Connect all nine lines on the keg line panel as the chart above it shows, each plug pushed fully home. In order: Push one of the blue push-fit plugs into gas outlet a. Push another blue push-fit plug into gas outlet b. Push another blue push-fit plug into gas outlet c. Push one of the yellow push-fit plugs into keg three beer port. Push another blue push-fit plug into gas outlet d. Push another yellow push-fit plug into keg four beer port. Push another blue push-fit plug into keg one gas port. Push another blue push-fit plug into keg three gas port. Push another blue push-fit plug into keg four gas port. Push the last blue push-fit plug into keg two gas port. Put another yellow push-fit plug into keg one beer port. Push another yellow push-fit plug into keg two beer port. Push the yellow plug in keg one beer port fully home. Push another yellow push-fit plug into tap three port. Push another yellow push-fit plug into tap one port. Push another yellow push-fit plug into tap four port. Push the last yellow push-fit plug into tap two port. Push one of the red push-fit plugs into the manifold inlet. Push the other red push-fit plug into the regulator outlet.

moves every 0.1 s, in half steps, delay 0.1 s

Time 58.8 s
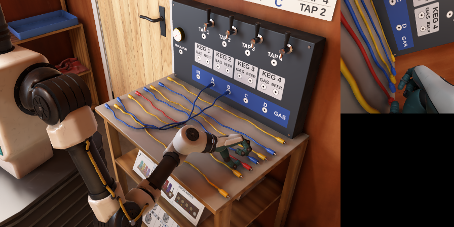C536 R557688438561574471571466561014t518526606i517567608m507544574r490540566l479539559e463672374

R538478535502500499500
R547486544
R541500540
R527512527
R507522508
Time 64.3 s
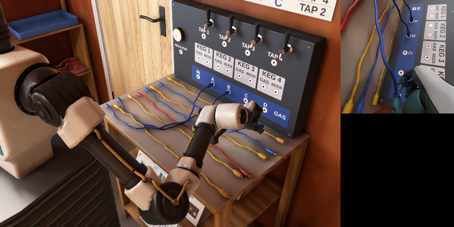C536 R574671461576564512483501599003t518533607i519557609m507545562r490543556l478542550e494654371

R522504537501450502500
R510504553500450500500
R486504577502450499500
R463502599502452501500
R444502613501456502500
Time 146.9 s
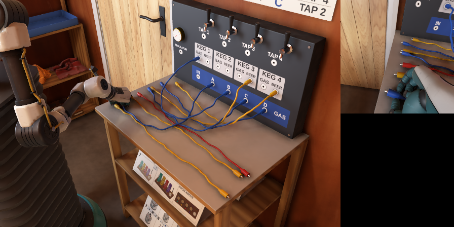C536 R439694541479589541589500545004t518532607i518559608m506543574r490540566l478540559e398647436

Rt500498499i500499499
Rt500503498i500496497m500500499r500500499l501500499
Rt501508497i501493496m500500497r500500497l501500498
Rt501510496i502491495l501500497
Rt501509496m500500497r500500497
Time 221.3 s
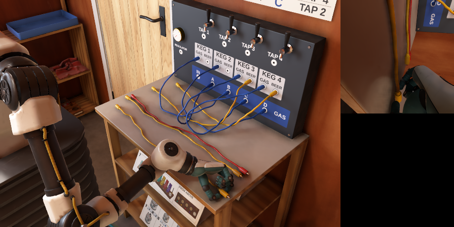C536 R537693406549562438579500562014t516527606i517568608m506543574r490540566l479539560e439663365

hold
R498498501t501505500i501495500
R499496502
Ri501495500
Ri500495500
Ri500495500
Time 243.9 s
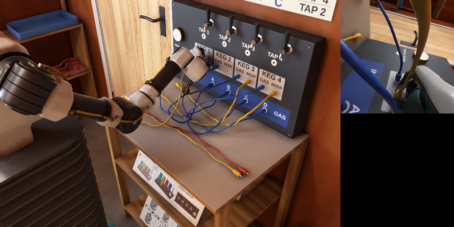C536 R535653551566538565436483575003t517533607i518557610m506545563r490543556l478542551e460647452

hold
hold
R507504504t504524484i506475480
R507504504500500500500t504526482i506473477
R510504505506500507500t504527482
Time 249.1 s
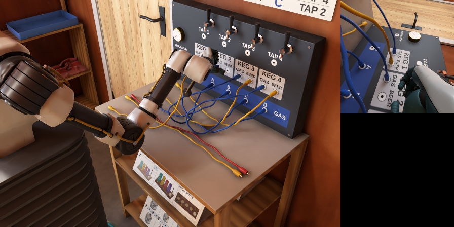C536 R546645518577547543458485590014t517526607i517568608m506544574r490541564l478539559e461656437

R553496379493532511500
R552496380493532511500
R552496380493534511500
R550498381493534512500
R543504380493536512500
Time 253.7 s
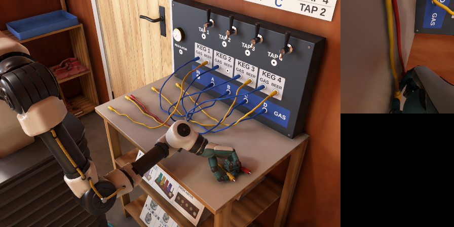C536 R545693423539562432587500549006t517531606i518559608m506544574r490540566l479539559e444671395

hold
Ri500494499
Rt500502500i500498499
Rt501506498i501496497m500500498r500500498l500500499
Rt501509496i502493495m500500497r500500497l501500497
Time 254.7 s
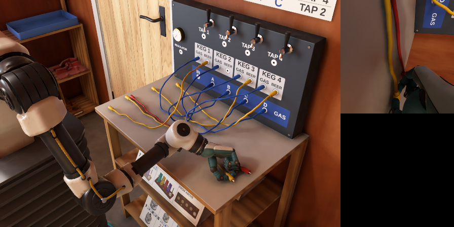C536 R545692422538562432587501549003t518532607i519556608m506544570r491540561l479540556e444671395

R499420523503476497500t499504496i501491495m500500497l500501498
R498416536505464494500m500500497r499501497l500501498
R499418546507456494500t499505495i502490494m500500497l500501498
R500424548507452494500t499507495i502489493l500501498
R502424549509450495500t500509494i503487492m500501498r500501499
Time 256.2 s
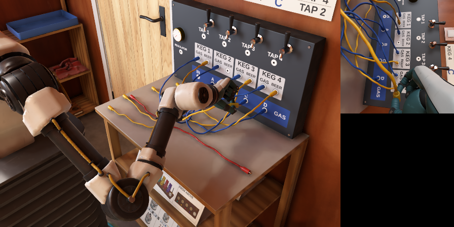C536 R550645459577563512499484599003t518532607i518556609m507545563r490543556l478542551e471650373

R534492571501450502500
R533494574501450502500
R528492579500448500500
R520490588502450499500
R503488608502452499500
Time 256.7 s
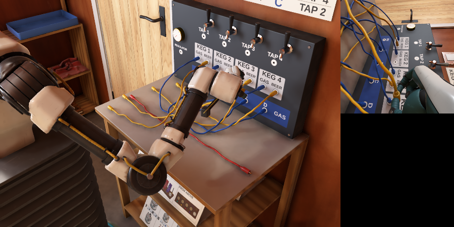C536 R558644477565564542458483589003t518532607i518556609m507545563r490543556l478542551e481646391

R483486624501458502500
R460486631500468500500
R450488626500480500500
R452504611
R464520594t499512491i504484490
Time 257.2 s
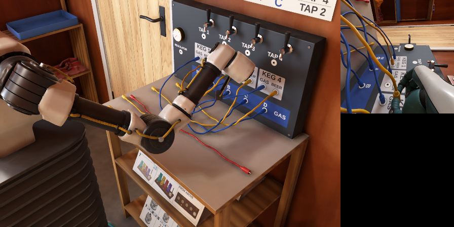C536 R553642507548563561432482571003t518532607i518556609m507545563r490543556l478542551e484641424

R480542571500504500500t498511492i503485491
R492550550500510500500t498508493i503487492
R498552534499512498500t499510492i503485490
R498544528499510498500t500512492i503484489
R499526517500506500500t500510492i503485490
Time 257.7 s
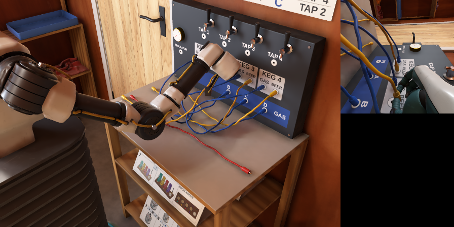C536 R548653525550563559435482574003t517533607i519557609m507545563r490543556l478542551e477643438

Rt499505495i501489493m500501499r500501499
Rt500503496i501491495
Rt500503496i502490494r500501500
R496496499
hold
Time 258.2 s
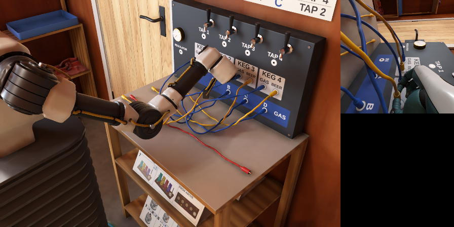C536 R548655526551563558437482575004t516533606i519557609m506546562r490543555l478542551e476643439

hold
hold
hold
hold
hold
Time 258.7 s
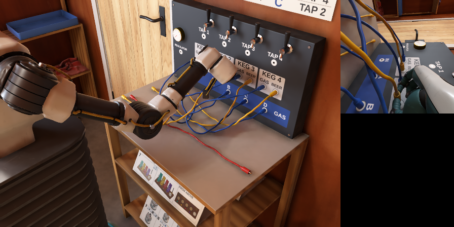C536 R548655526551564558437482575004t516532607i518557609m506546562r490544556l478542551e476643439

hold
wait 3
R501494504499500498500t500505496m500499501
R506490507499498498500i502489494
R507490508
R506492507
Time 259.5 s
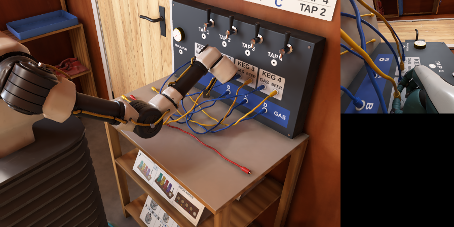C536 R549655527551563558436483575003t516533607i518557609m507545563r490544556l478542551e477641440

R504496505
R506494507
R508494506
R508494506
R507494504t500507495i503487492
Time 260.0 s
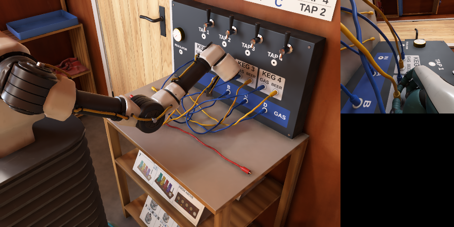C536 R551654528551563558436483575003t517533607i518557609m507545563r490544556l478542551e478638441

R506496505t500509494i503485491
R503496503t500511493i504483489
Rt500513491i504482487
Rt500514491i504480486
Rt500515490i505479485
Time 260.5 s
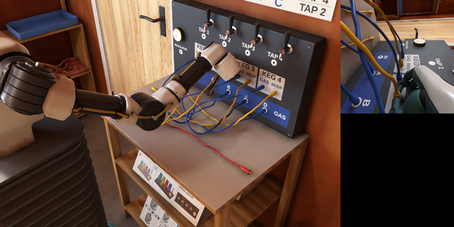C536 R552654529551563558436483575003t518533606i519557609m507545563r490544556l478542551e479637442

hold
R503496503500498500500t501520486i506476480
R506498505499494498500t501521485i506475479
R506498507504492501500
R508498506512492507500
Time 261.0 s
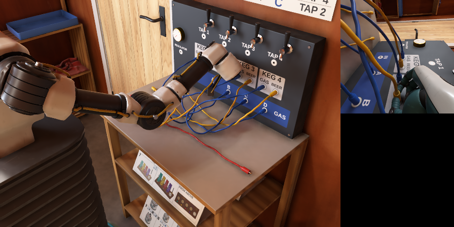C536 R552654529550563559435483574003t519533606i518557609m507545563r490544556l478542551e480636442

R509498508519494513500
R509498508522496516500
R509498508513498509500
R509498508499498496500
R507496510486498488500t501521485i506475481
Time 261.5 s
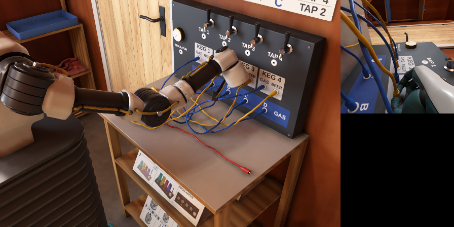C536 R552654529541560569433468567002t520534606i519557609m507545563r490544556l478542551e483632440

R510496514480496483500
R510496514485496486500
R510498514491496492500
R509498510
R509498510499500498500
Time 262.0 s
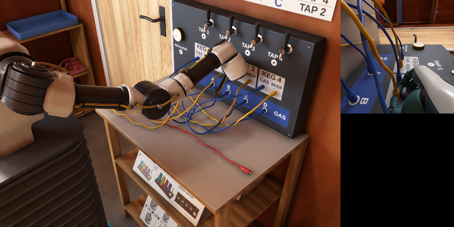C536 R553654530545563564428483567002t523534606i518557608m507545563r490544556l478542551e484627444

hold
hold
R501500504499506498500
R494500500500512500500
R493500498
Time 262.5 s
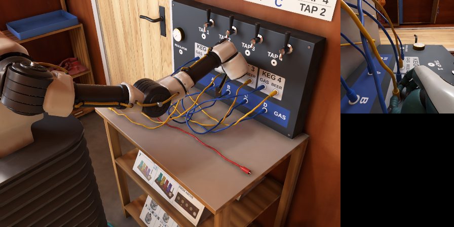C536 R553654530547562563429483569002t523534606i518557609m507545563r490544556l478542551e482631444

R491500498
hold
hold
hold
hold
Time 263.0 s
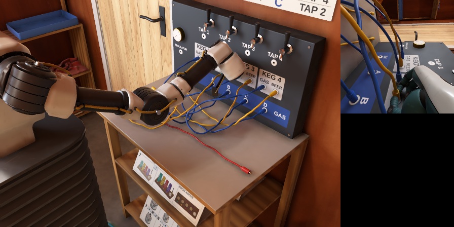C536 R553654530548562562432483571002t522534607i518557609m507545563r490544556l478542551e481633443

R496500501t499513493i503486491
R499500502t500500499i500499500
R499498502t500498500i500502500
R498494501t500495501i499504500
R491480492t499491501i499511499m500499503r500499502l500499501
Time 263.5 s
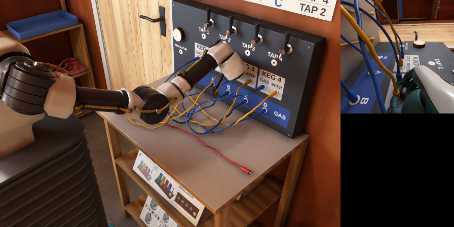C536 R553654530548563562432483571003t522533607i518558609m507545563r490544556l478542551e482632443

R480462483t497491501m500500506r500496504l501497503
R463448480500502500500t496498499i499505499m500500506r500498504l500499504
R447444491500504500500t497502499i500500499m500500506r500499507l500499503
R428458526500504500500m500499505r500500505l500501504
R418476562498506501500m500499504r500499504l501499504
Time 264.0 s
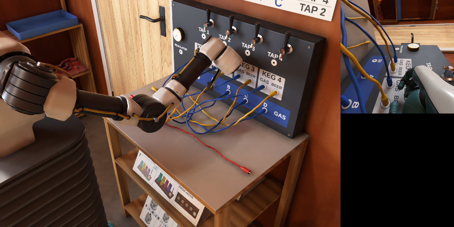C536 R548646527549563561433483572015t518526607i517567608m507544570r490541561l478540555e479639440

R418496589499506502500r500500502l501499504
R433510591501508502500r500500502
R464524574500506500500m500500501
R494532550
R511534530
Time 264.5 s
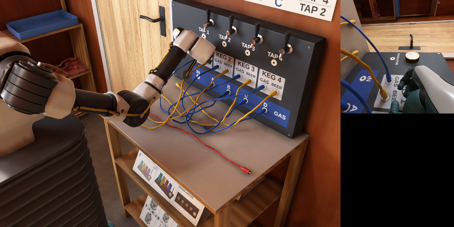C536 R532646545551564558437482575013t518527607i517567608m507543574r490540566l479539559e465641454

R510534518
R501528510
R495522506
R494512502
hold
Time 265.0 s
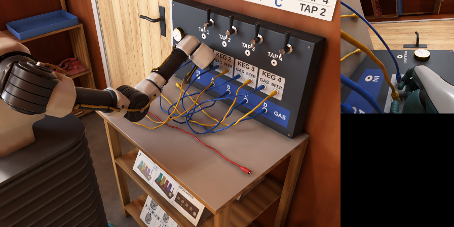C536 R534654550551563558437483576013t518527607i517567608m507543574r490540566l479539559e466639456

hold
Rt500505500i501495500
R496496499
Ri501495500
Ri500495500
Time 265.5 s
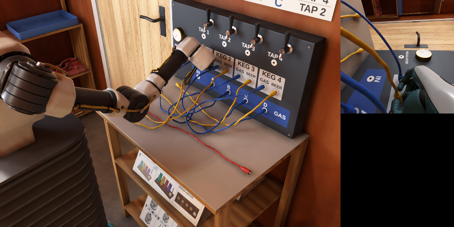C536 R533655550552563558437483576007t518531607i518562608m507543574r490540566l479539559e465639455

R496496499t499497499i500495500
Ri500495500
Rt500497500i501495500
Ri500495500
Ri500500499
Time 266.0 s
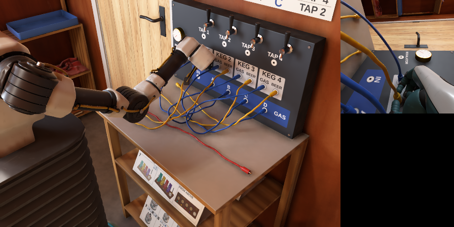C536 R533655550551563558437483576006t517528606i519556608m507543574r490540566l479539559e465639455

Rt500504499i500497498m500500499r500500499l500500499
Rt501509496i502493495m500500497r500500497l500500497
Rt501511495i502491494l501500497
Ri502490494m500500497r500500497
Rt500509496i502487493m500500497r500500497l501501498
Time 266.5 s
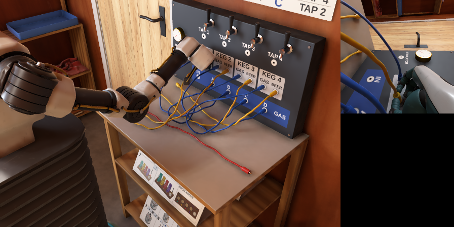C536 R533655550552563558437483575003t518532606i519557608m507543571r490540563l479539557e465639455

Rm500500497l500500498
Rt501514492i504482488m500500497r500500497l500500498
R501494502t502517489i505479485m500500497r500500497l500500498
R503494503m500500497l500501498
R506492505m500500497r499501498l500501498
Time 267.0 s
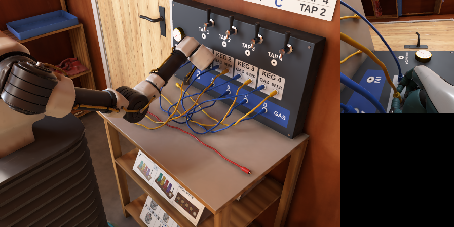C536 R533655550551564558437483575002t519533607i518557609m507543566r491540559l479540553e465639455

R506492505t501517489r499501498
Rm500501498l500501499
hold
Rt499517489r500501499l500501499
hold
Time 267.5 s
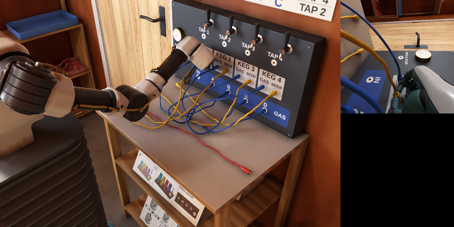C536 R533655550551564558437483575003t520533607i519557608m507544563r490541557l478541552e466639456

Rt499520487i505476482m500501499r500502499
R507492504501496498500t500522485i506475480
R509492503504490499500t500523484i506474479
R509492503509490503500
R510492505516492510500
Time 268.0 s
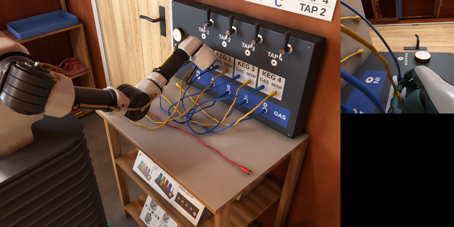C536 R533654550548563562433480572003t521533607i519557608m507545563r490543556l478542551e468637455

R510492505521494513500
R511492507521496513500
R511494507507496502500
R509492510493496490500
R510492512484496482500t500523484i506475481
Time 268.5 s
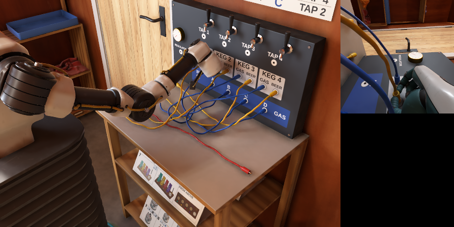C536 R533654551541560569431472567003t522533607i519557608m507545563r490543556l478542551e471635453

R512492513482496482500
R515492514488496489500
R517494514
R514494512501498498500
hold
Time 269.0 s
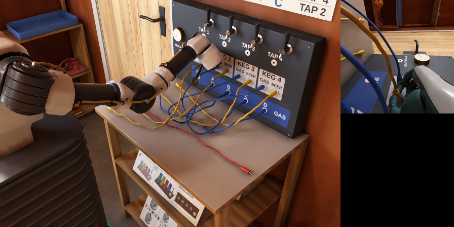C536 R534654552544562565427482566001t525534605i519556608m507545563r490543556l478542551e472631456

hold
hold
hold
R509492502
R507490496
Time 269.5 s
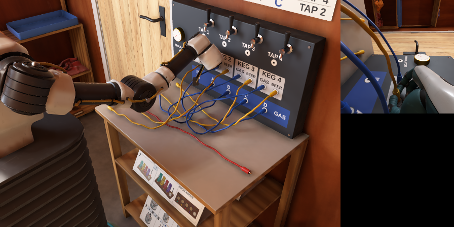C536 R534654552543562565427482566001t525534605i519556608m507545563r490543556l478542551e472630456

R510492497
R513492500499502498500
R516490504
R516490506
R516492504
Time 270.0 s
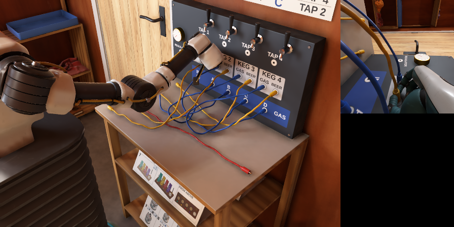C536 R535654552543562565427482566001t525535606i518557608m507545563r490543556l478542551e473630456

R513492502
hold
hold
R506494498499508498500
R498494494500516500500
R496494493
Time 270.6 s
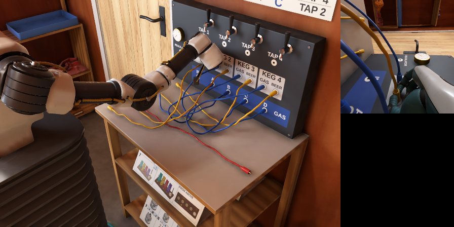C536 R535654552544562565427482567001t525535606i518557608m507545563r490543556l478542551e472630456

R496496493
R498494492499502498500
hold
hold
R501496498t499518490i505480486
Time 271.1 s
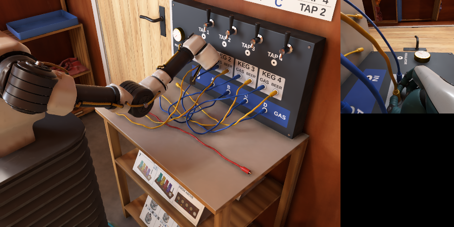C536 R535654552548562562431482571001t524535606i518557609m507545563r490543556l478542551e469635456

R502494499t499506497i502492496
Rt500499500i500501500
R501488498t500497500i499503500
R495474489t501495500i499505500
R484458475498502501500t496490500i498511499m500499505r500498503l500499504
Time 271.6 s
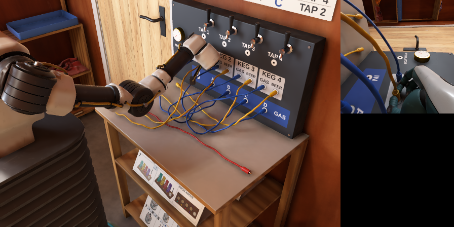C536 R535654551548562562432483571004t524533607i518559609m507545563r490543556l478542551e470634456

R475448458493506504500t495494500m500498507r500498506l500499503
R477446444486512510500t495498500i500505499m500499508r500499504l501498506
R487460437480520516500t497501500i500500499m500500506r500500502l500499503
R501478435473526523500t498501500m500500505r500500502l500500503
R508492435473530527500l500500502
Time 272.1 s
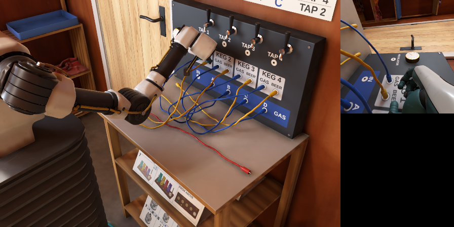C536 R532643540549569553438484577015t519526607i517568608m507544571r490541561l478540556e467640453

R510490436473532529500r500500502
R508492437474532531500r500500502
R508490437476532532500r500500502l501500501
R508490437480530531500r500500502
R509490441482530530500
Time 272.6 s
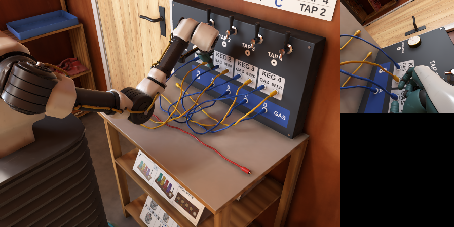C536 R535643522537591521466492594014t518526607i517568608m507543574r490541564l479539559e471638451

R506492452487524525500r500499501
R504494465489518520500r500499501
R499494482495510512500
hold
hold
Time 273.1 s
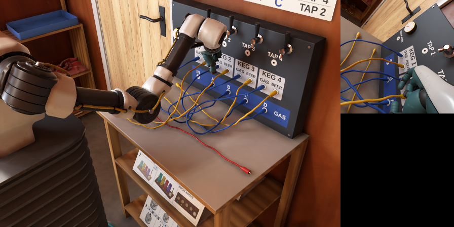C536 R536642512523597508483496598014t518526607i517568608m507543574r490540566l479540559e475636449

hold
B500503503
B502513512
B503527525
B504541538
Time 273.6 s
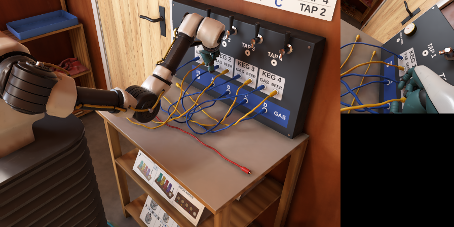C536 R531643520522597509480495598014t518526607i517568608m507543574r490540566l479540559e471636456

B504552548
B505560555
B505564559
B505564559
B505561557
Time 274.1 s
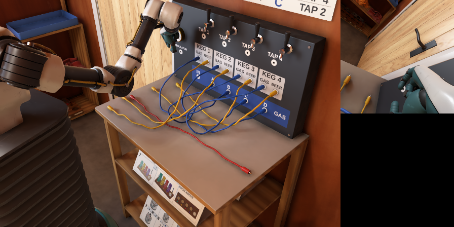C536 R494642565521597512463496593014t518526607i517568608m507543574r490540566l479540559e451636486

B505553550
B504542540
B503529527
B501514514
hold
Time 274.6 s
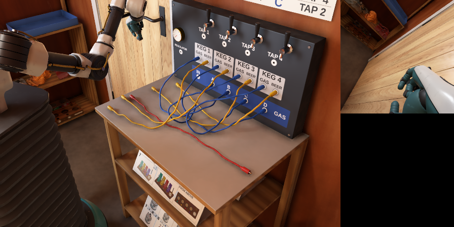C536 R459642597519597515450497587014t518526607i517568608m507543574r490540566l479540559e425636515

hold
hold
hold
hold
hold
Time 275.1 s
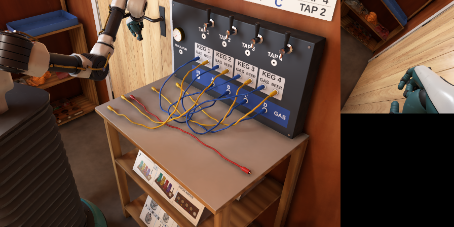C536 R459642596519597515450496587014t518526607i517568608m507543574r490540566l479540559e424636516

hold
hold
hold
hold
R493506483497508503500
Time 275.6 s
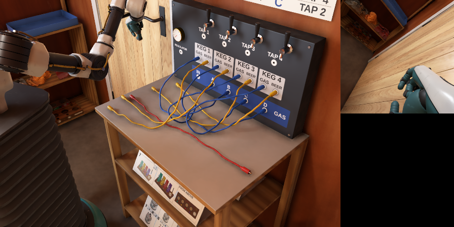C536 R459642596519597515450496587014t518526607i517568608m507543574r490540566l479540559e424636516

R487516464493516506500
R482530441491526511500
R480538427488534516500
R477546415487540519500
R476548413487542521500
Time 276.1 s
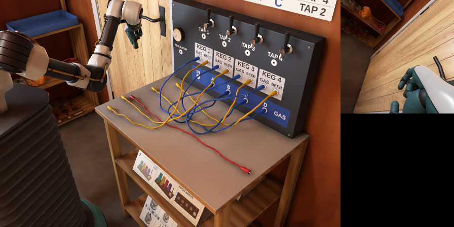C536 R456650582511599504472499596014t518526607i517568608m507543574r490540566l479540559e421648506

R476548413490542522500
R478548413490542522500
R477548411492544523500
R477548411494544523500
R476546413497542524500
